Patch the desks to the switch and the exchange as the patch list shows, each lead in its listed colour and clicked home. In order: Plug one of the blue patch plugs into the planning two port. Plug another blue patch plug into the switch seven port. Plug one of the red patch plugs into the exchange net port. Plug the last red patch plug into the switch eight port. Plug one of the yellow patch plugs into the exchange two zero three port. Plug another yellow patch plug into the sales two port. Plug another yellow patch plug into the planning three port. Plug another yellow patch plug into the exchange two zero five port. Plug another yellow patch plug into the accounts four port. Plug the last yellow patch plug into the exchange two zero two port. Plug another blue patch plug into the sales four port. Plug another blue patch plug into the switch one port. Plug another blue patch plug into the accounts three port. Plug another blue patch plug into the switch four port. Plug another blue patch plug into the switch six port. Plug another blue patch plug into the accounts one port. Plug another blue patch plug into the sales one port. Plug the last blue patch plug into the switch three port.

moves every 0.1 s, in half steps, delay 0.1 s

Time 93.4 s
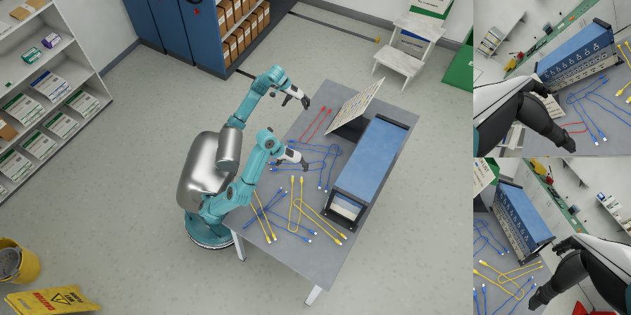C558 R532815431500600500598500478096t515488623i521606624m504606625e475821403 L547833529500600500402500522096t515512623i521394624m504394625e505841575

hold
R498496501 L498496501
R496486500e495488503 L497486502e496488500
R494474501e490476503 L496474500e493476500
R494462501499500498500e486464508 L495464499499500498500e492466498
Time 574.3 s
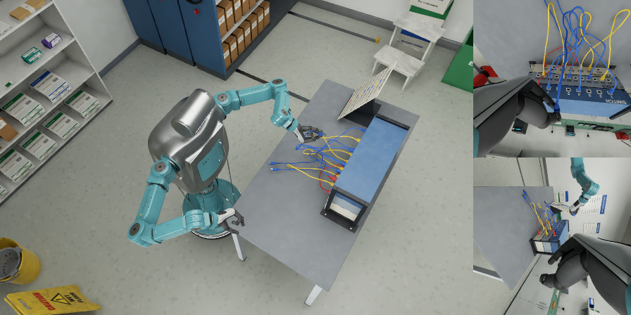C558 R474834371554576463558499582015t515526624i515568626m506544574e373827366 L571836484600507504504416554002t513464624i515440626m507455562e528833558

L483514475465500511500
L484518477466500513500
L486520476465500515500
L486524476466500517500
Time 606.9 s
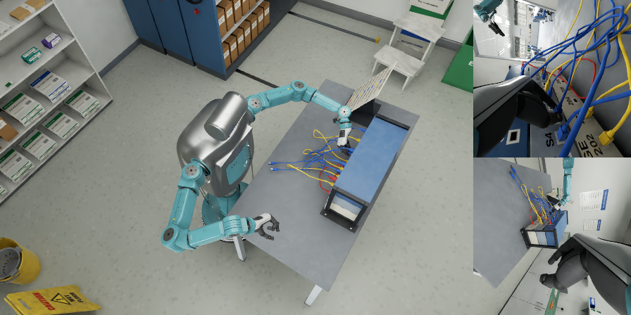C558 R510834363554576463558499581015t515526624i515568626m506544574e409827359 L621897494546579459557509582003t515466625i516441627m507454563e555850568

L509500492i503518494
L512500493500500500500t501481494i503521492
L514502492t501478492i504524490
L502502499t501475490i505528488
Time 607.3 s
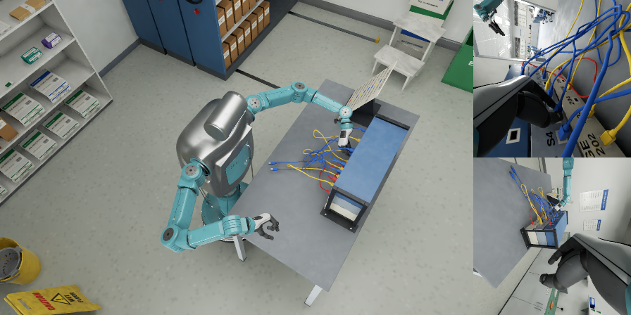C558 R509834364554576463558499582015t515526624i515568626m506544574e409827359 L621897493546579459557509581002t518464625i515441627m507454563e556851567

L501500502
hold
L502500499
hold
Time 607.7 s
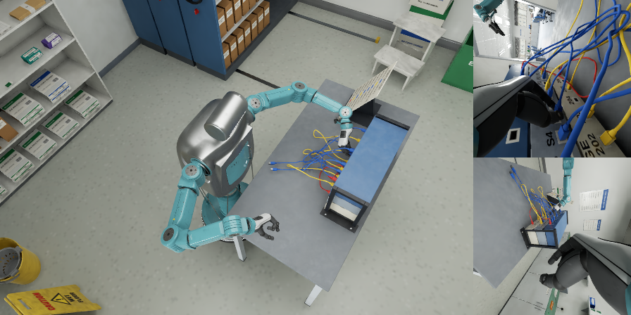C558 R509834363554576463558499581015t515526624i515568626m506544574e409827359 L621897494546579459557509582002t518464625i515441627m507454563e555850567

hold
L497500502t500473489i506530486
L494500506t500471487i506533484
L491500508t500473489i506530486
L491500508t499481493i504523491m500500499
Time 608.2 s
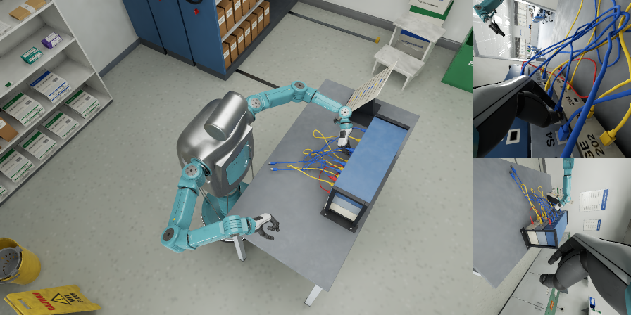C558 R510834363554576463558499581015t515526624i515568626m506544574e409827359 L620897494546579459557509582002t518464625i516441627m507454563e555850569

L493500504t499485495i503518493
hold
hold
hold
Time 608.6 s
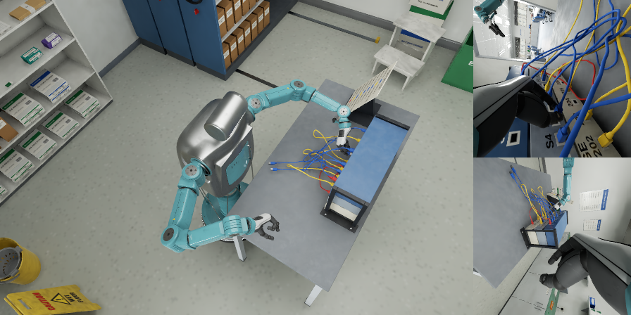C558 R510834363554576463558499581015t515526624i515568626m506544574e409827359 L619897495546579459557509582003t515465625i517441627m507454562e554850570

hold
hold
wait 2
L494478506
L486454512
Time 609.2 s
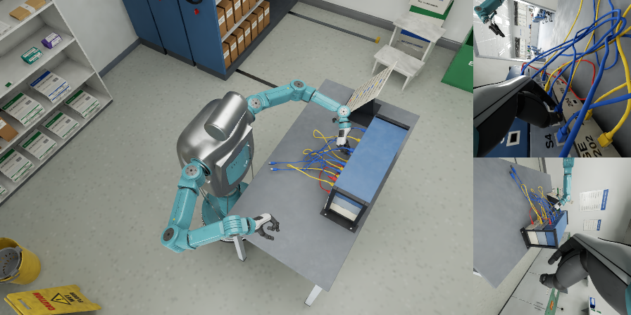C558 R510834363554576463558499581015t515526624i515568626m506544574e409827359 L619897495546579459557509582003t515466625i516442626m507454562e554849571

L481436515
L477430516
L473418518
L470410520
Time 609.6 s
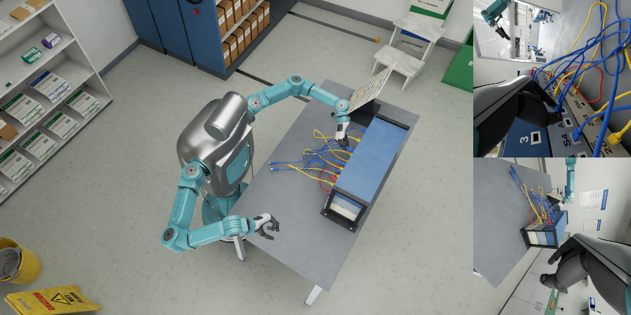C558 R510834363554576463558499582015t515526624i515568626m506544574e409827359 L615883499547579460557509582003t515466625i516442626m507454562e550842578

L468404521
L466400522t502481493i503521492m500501501
L465400520500502500500t502478492i504523491
L463400519t502476491i504526489
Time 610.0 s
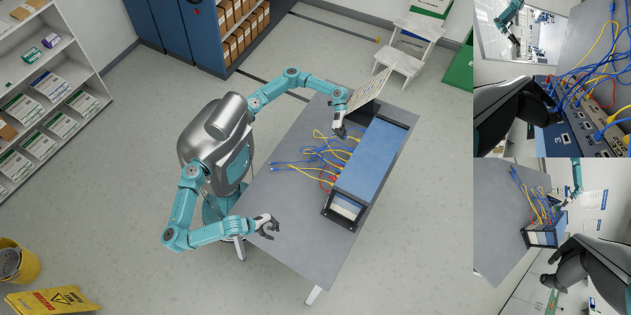C558 R510834363554576463558499582015t515526624i515568626m506544574e409827359 L608862503547579460557508582002t515466625i516442626m507455562e546835584

L462402517501504502500t503473489i506528487
L461402516t503470487i506531485
L457404513500506500500t503469486i506532484
L450406510500506500500
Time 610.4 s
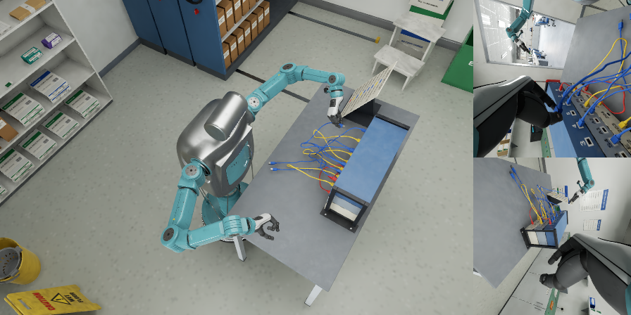C558 R510834363554576463558499581015t515526624i515568626m506544574e409827359 L599841507546579459558508581002t515465625i516442626m507455563e545831586

L441412502499508503500
L434428489501512502500e509486495
L429474469500516500500e498492501
L426520452500518500500t505473489i505529487e493500508
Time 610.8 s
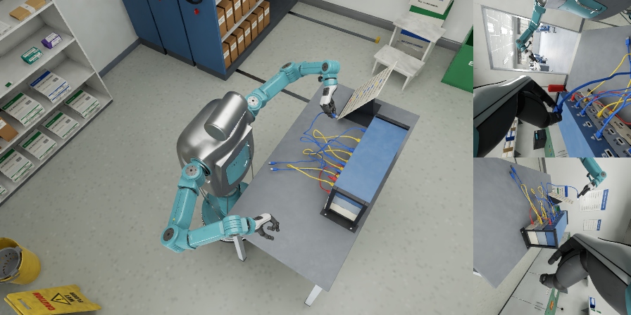C558 R510834363554576463558499581015t515526624i515568626m506544574e409827359 L586824506543579456564508576001t514465625i516442626m507455563e545829585

L431554445501518502500t505477491i504526489e490506510
L439568445501518502500t506474489i505528487
L445578449501516502500t505471487i506531485
L452584452500514500500t505470487i506532484
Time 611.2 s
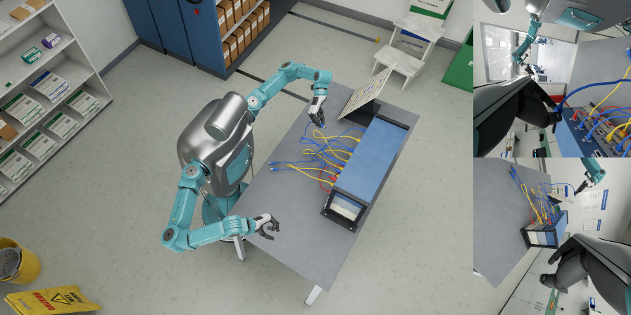C558 R510834363554576463558499581015t515526624i515568626m506544574e409827359 L571836494536580452573507568002t514465625i516442626m507455563e544830587

L461590456500514500500
L465594460500512500500
L475598464500510500500
L480600470500508500500
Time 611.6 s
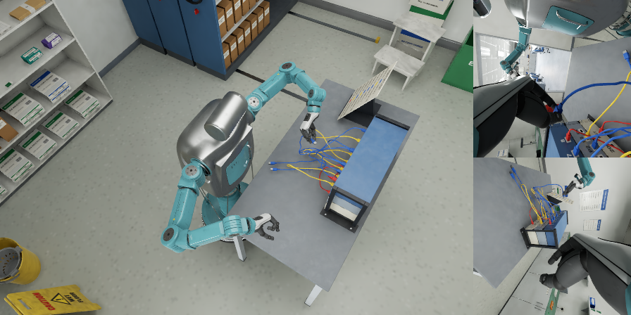C558 R510834363554576463558499581015t515526624i515568626m506544574e409827359 L563855485532580449579507561001t514465625i516442627m507455563e544833586

L489604472500508500500
L493606476500506500500
L498606480500504500500
L501604481500504500500
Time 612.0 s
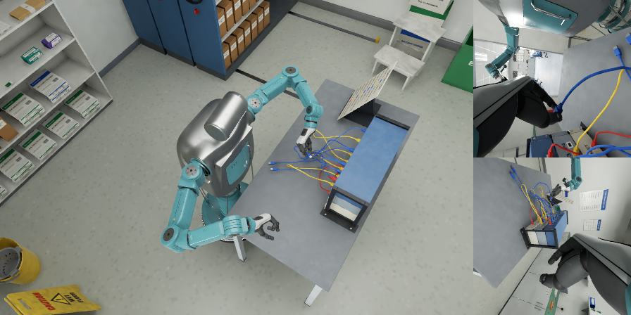C558 R510834363554576463558499581015t515526624i515568626m506544574e409827359 L561877479530580448582507557001t514465625i516442627m507455563e547839583

L503604482500504500500e514538476
L505606485e513538474
L506602487502502499500e511538475
L507596489
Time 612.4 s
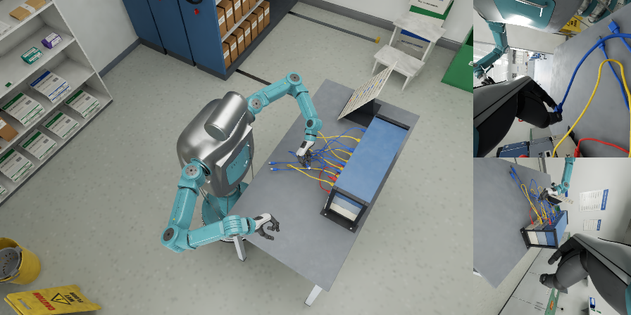C558 R510834363553576463558499581015t515526624i515568626m506544574e409827359 L562900476528580447583507555001t514465625i516442627m507455563e549848578

L508586491
L509578492
L508566493
L508556493
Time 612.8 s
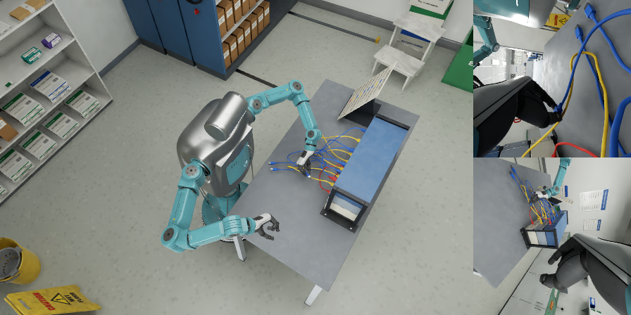C558 R510834363554576463558499581015t515526624i515568626m506544574e409827359 L563918474528580447584507554001t514465625i516442627m507455563e550857573

L507548496t505476491i504526489
L505540497t504484495i502518494m500499499
L503522498t504485495i502517494
hold
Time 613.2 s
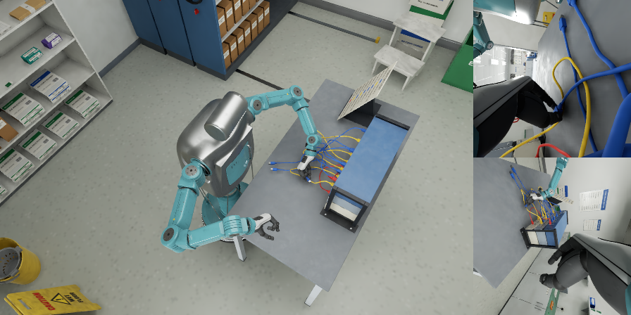C558 R510834363554576463558499581015t515526624i515568626m506544574e409827359 L564927472528580447584507554002t515465625i515441627m507455562e550861570

Lt502483495i504520493
Lt502480493i504523491m500500501
Lt502477491i504526489
Lt503475490i502528487
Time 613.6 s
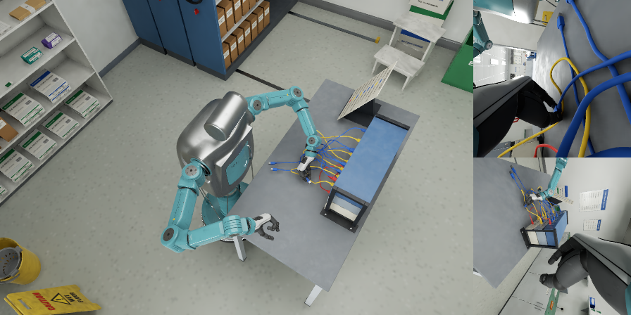C558 R509834363554576463558499581015t515526624i515568626m506544574e409827359 L565927472528580447584507555001t513464624i520442627m507454562e550861570

L500502500t505475490i501529487
hold
hold
Lt507474490
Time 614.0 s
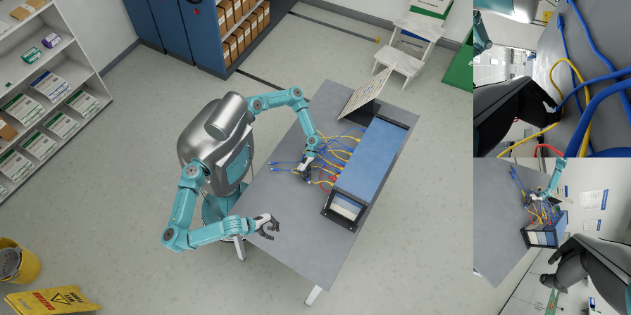C558 R510834363554576463558499581015t515526624i515568626m506544574e409827359 L565927472528580447583507555001t510464624i516442627m507454563e550861570

hold
Lt507476491i504526488m500501501
L499500503t506489496i502513494m500502504
Lt505504499i499495499m499502508
